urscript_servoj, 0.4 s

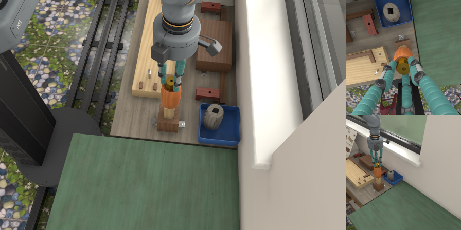R joints -42 68 43 87 -15 58 108, 556 -83 249, 0 0 -100, 50 -87 0, 32. Torso joints 864. Base. Camera 564 -538 872, 0 49 -87, 99 9 5
servoj([-0.7300, 1.1942, 0.7493, 1.5223, -0.2683, 1.0137, 1.8861])
rq_move(191)
set_torso([0.864])
set_base([0.000, 0.000, 0.0000])

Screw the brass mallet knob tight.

servoj([-0.7817, 1.2567, 0.7689, 1.4822, -0.2738, 1.0366, 2.5979])
rq_move(254)
set_base([0.000, 0.000, -0.0002])
